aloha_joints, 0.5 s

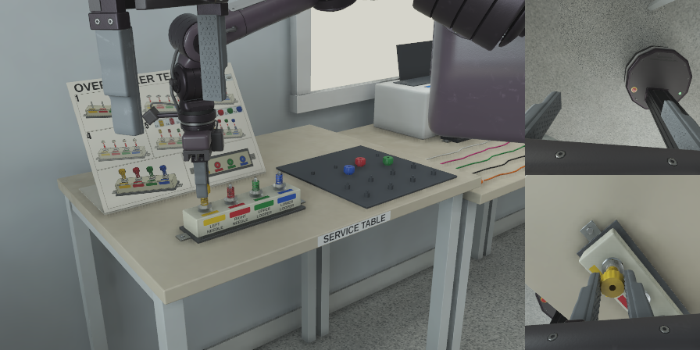R joints 91 9 -110 65 -72 9 121, 560 -51 941, 0 0 -100, 44 -90 0, 24. L joints 28 137 -10 131 -77 47 120, 286 394 1220, 0 0 -100, 0 -100 0, 110. Torso joints 808. Base. Camera 37 742 1308, 42 -84 -34, -90 -43 -3
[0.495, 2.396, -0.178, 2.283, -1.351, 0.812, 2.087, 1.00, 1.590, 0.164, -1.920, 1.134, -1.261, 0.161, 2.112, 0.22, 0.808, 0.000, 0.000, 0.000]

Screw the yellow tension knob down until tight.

[0.497, 2.397, -0.179, 2.284, -1.352, 0.813, 2.086, 1.00, 1.588, 0.163, -1.920, 1.133, -1.262, 0.160, 2.121, 0.36, 0.808, 0.000, 0.000, 0.000]
